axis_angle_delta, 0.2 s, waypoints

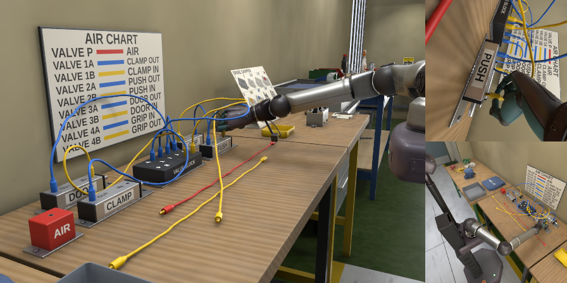R 736 -256 71, 83 -34 -45, 42 90 9, 3, tips 17 33 107, 18 57 110, 7 45 62, -10 43 55, -22 42 51. Base. Camera 126 967 366, 45 -86 -24, -89 -46 -2

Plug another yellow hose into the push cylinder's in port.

position: 0.0 0.0 -0.5; gripper: 0.0; thumb: 0.1 0.7 -0.3; index: 0.2 -1.0 -0.6; middle: 0.0 -0.1 0.1; ring: 0.0 0.0 0.0; little: 0.0 0.0 0.0
